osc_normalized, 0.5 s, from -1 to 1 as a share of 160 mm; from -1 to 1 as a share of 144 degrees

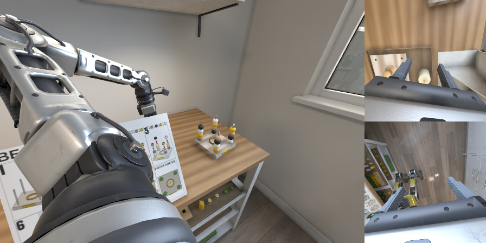R 305 -352 446, 0 0 -100, 0 -100 0, 110. L 217 580 155, 20 -5 -98, -26 -97 0, 66. Base. Head 62 30. Camera 83 80 465, 41 77 -50, 88 -47 0

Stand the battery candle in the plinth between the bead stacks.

[0.000, 0.000, 0.000, 0.000, 0.000, 0.000, -1.00, -0.507, 0.024, -0.151, 0.009, 0.018, -0.043, -0.20, 0.000, 0.000, 0.000, 0.000, 0.000]
